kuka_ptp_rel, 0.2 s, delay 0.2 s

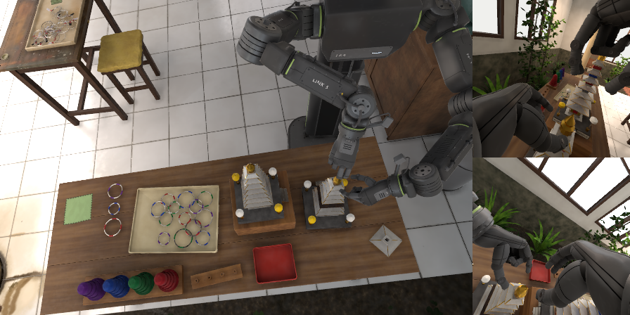R joints 129 26 -121 104 83 -71 94, 552 -103 1228, 0 0 -100, 95 -32 0, 34, tips 13 16 105, 20 62 105, 5 63 106, -8 33 56, -18 33 50. L joints 73 18 -72 64 121 -53 6, 574 -79 1143, -53 -62 -58, -77 64 0, 29, tips 12 -11 104, 12 -67 106, 5 -37 62, -8 -34 55, -18 -33 50. Torso joints 846. Base. Camera 896 -281 2073, -41 -14 -90, -3 99 -14

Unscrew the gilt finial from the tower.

R: PTP_REL {A1 -0.02, A2 0.07, A3 -0.03, A4 -0.01, A5 -0.02, A6 0.05, A7 -0.06}
L: PTP_REL {A1 0.02, A2 -0.12, A3 0.00, A4 -0.16, A5 -0.01, A6 -0.03, A7 -0.03}
